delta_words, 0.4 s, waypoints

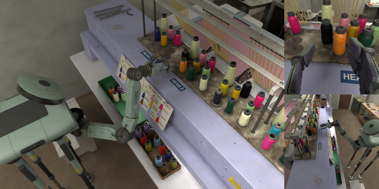R 84 984 1106, 76 26 59, 61 1 -79, 66. Base. Camera 1561, -5 75 66, 100 7 0

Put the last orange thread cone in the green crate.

R right 40 up 3 away 4 cw 5 tipright 1 B500500500
